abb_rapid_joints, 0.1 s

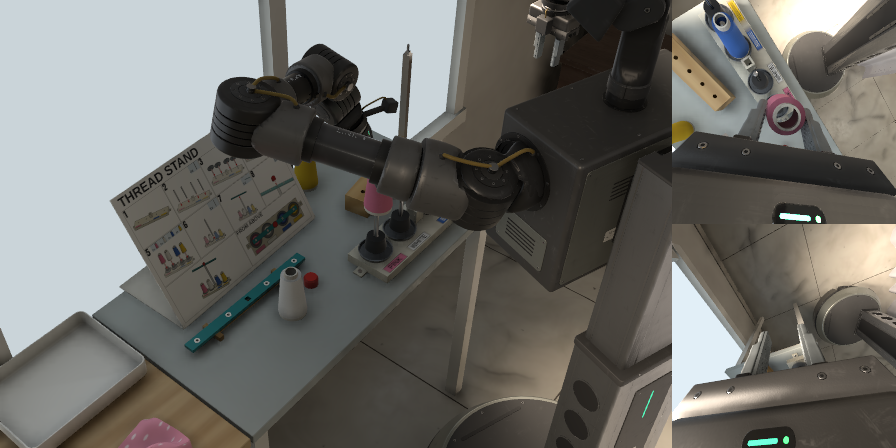R joints 120 37 -127 96 -69 21 -135, 549 -341 253, 0 0 -100, -99 -17 0, 38. L joints 110 50 -111 125 -59 24 -126, 401 222 237, -18 -38 -91, -90 43 0, 46. Torso joints 733. Camera -676 965 1309, 63 -38 -68, -51 -86 0
T_ROB_R: MoveAbsJ [119.8,37.3,-127.2,96.4,-69.4,21.0,-134.6], vmax, fine, tool0;
T_ROB_R: g_MoveTo 38.2;
T_ROB_L: MoveAbsJ [110.1,50.1,-110.6,125.3,-58.7,23.6,-126.5], vmax, fine, tool0;
T_ROB_L: g_MoveTo 45.7;
Set_torso [732.9];

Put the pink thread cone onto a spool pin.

T_ROB_R: MoveAbsJ [119.8,37.4,-127.2,96.4,-69.4,21.0,-134.6], vmax, fine, tool0;
T_ROB_L: MoveAbsJ [108.9,49.9,-110.8,125.1,-58.1,22.3,-126.8], vmax, fine, tool0;
T_ROB_L: g_MoveTo 37.9;
